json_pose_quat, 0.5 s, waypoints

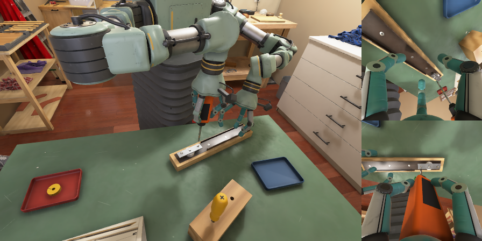R 400 -165 208, -2 -2 -100, -63 -77 3, 41, tips 0 -25 145, 26 15 146, -25 15 146. L 439 -17 95, 10 -41 -91, 95 -24 21, 76, tips 0 46 146, 40 -23 146, -40 -23 147. Base. Camera 680 -503 558, -56 49 -66, 63 77 4
{"right": {"position": [0.400, -0.165, 0.208], "rotation": [0.014, 0.942, -0.335, -0.005], "gripper": 0.041, "thumb": [0.000, -0.025, 0.145], "index": [0.026, 0.015, 0.146], "middle": [-0.025, 0.015, 0.146]}, "left": {"position": [0.439, -0.017, 0.095], "rotation": [0.199, 0.783, 0.583, -0.086], "gripper": 0.076, "thumb": [0.000, 0.046, 0.146], "index": [0.040, -0.023, 0.146], "middle": [-0.040, -0.023, 0.147]}, "base": [0.000, 0.000, 0.000]}

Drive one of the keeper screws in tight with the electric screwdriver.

{"right": {"position": [0.399, -0.165, 0.207], "rotation": [0.013, 0.942, -0.335, -0.005], "gripper": 0.026, "thumb": [0.000, -0.004, 0.135], "index": [-0.008, 0.000, 0.126], "middle": [0.009, 0.000, 0.126]}, "left": {"position": [0.439, -0.017, 0.096], "thumb": [0.000, 0.045, 0.146]}}
